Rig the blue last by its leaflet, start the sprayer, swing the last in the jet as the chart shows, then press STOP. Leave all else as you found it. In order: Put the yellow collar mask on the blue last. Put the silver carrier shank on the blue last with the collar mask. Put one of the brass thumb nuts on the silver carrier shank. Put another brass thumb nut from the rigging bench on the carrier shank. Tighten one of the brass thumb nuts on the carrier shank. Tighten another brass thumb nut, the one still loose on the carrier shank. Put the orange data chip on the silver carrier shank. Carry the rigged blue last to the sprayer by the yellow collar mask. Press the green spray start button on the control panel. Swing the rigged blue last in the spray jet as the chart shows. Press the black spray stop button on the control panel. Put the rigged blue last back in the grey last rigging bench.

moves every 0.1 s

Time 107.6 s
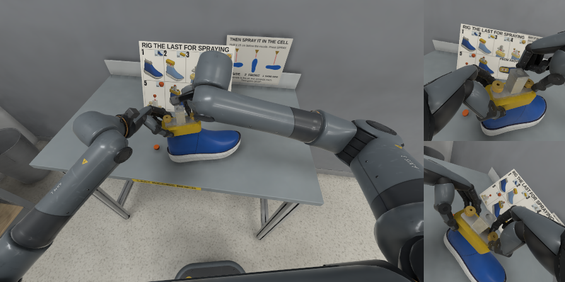C552 R485598355500600500459500591006t514530623i525562624m506544564r487541557e580575305 L465607350570570514520500402051t517488624i527421625m506420625r485427621e395605245 E496551

R501499501500514499500 Lt503460489
R501499501500514500500
R502499501501515500500
R502499501501515499500
R502499501500515499500t510528489i498475488r500501499
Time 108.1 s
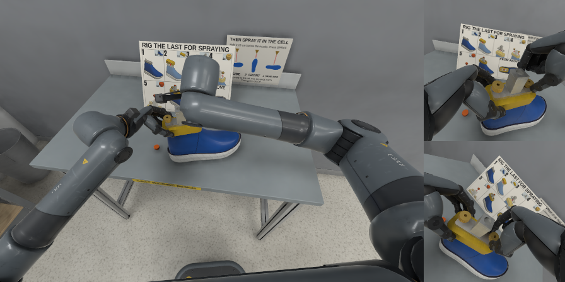C552 R485598355500600500484500599005t512531622i525561624m506545564r487542557e574576306 L465607350570570514520500402051t517488624i527421625m506420625r485427621e395605245 E496551

R502499501500514500500
R503499501501515500500
R503499501501515499500
R503499501500510499500
R500500500500500500500 L500500500
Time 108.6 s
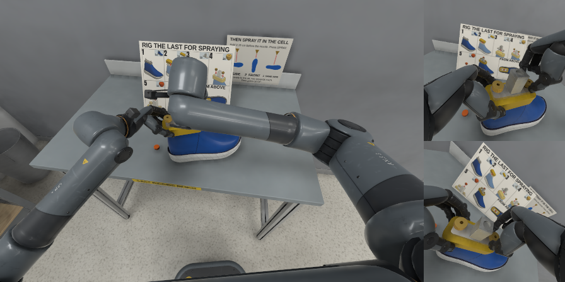C552 R485598354500600500504500600005t513531622i525561623m506545564r486543556e569577308 L466607350570570514519500402051t517488624i527421625m506420625r485427621e395605245 E496551

hold
Rt512528489
hold
hold
R501499500500501500500
R501499500500506500500
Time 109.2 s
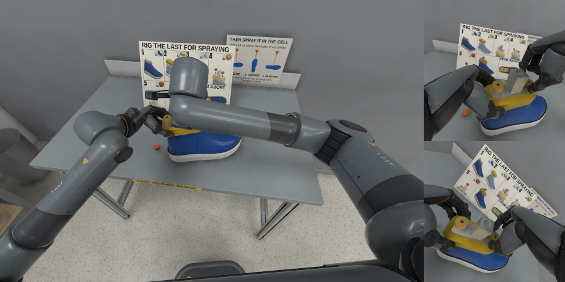C552 R485598354500600500503500600005t514531623i525561624m506545564r486543556e569577307 L465607351570570514520500402051t517488624i527421625m506420625r485427621e395605245 E496551

R501499500500512500500
R501499500500515500500 L500500499
R503499501501514499500t506526489i498475488
R504499500501509499500t500521491
R504499500
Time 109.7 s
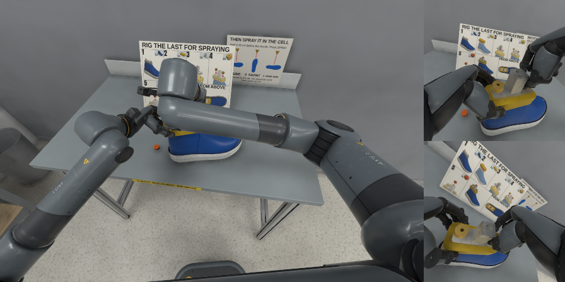C552 R484598354499600501521499598000t521539621i524555622m506545564r486543556e564578308 L466607350570570514519500402051t517488624i527421625m506420625r485427621e395605245 E496551

Rt499521490i499480489
Rt500523490i499481490
Ri499488494
R500500500500500500500
Rt501525489i499487493
Ri499485492
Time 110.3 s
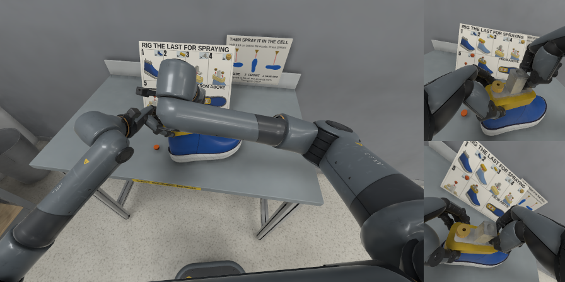C552 R483598354498600501521499598000t517541621i523546619m506545564r486543556e563578308 L466607350570570514519500402051t517488624i527420625m506420625r485427621e395605245 E496551

hold
Rt504524489i499486492
Ri499485492
Rt505523489i499487492r500500501
Rt504511495i500497498m500499503r500499503
Rt502493501i501514504m500500506r500498507
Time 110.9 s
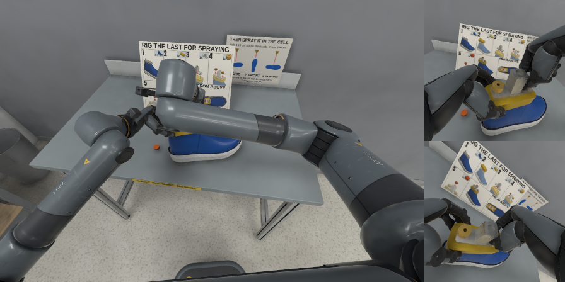C552 R483598354498600501521499598000t515540622i524547620m506544565r487542558e563578308 L466607350570570514519500402051t517488624i527420625m506420625r485427621e395605245 E496551

Rt502482502i502524505m500499510r500500507
Rt501481502m500499508r500498507
Rt500481501i502517503m500500505r500499505
Rt500493500i501506501m500500502
R499500500t500499500i500501500
